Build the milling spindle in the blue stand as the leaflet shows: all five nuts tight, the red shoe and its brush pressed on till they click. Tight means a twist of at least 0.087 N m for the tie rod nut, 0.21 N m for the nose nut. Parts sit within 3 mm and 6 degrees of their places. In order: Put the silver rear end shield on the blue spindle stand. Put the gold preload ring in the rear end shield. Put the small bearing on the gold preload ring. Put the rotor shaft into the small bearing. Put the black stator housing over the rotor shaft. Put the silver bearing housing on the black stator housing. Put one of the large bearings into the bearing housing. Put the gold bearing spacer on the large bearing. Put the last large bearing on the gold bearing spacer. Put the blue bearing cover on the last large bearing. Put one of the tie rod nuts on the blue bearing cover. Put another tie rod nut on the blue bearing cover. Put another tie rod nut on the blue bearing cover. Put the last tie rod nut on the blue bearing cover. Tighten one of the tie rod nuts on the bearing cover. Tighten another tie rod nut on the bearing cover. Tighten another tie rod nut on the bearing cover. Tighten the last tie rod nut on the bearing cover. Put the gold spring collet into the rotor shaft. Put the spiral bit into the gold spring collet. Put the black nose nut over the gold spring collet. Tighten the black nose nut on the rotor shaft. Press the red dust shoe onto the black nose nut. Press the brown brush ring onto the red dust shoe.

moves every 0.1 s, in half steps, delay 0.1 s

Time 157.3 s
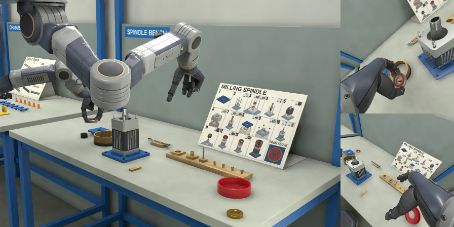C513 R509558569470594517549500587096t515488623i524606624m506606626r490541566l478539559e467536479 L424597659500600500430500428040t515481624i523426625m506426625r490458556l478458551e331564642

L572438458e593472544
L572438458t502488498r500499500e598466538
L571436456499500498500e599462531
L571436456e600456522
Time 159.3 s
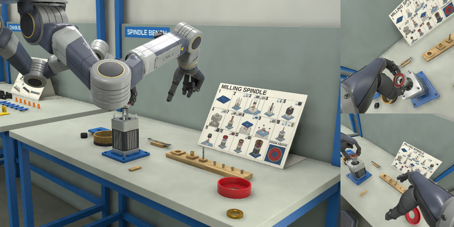C513 R509558569470594517549500587096t515488623i524606624m506606626r490541566l478539559e467536478 L458579641500600500431500428040t516481624i524426625m506426625r490457556l478458551e368552649

hold
hold
L496498500
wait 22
L497500499
L497502497
hold
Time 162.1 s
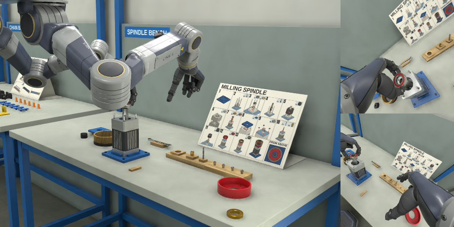C513 R509558569470594517549500587096t515488623i524606624m506606626r490541566l478539559e467536478 L458580640500600500431500428040t516481624i524426625m506426625r490457556l478458551e368552649

hold
L496498500
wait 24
L497500499
L497504499
L497508499
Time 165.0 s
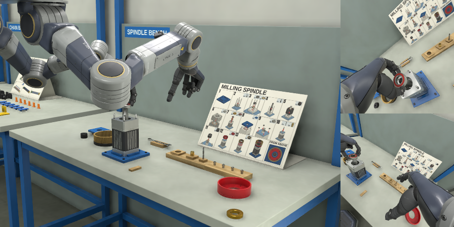C513 R509558569470594517549500587096t515488623i524606624m506606626r490541566l478539559e467536478 L457580640500600500431500428040t516481624i524426625m506426625r490457556l478458551e368553648

L496510500
L496510500
hold
hold
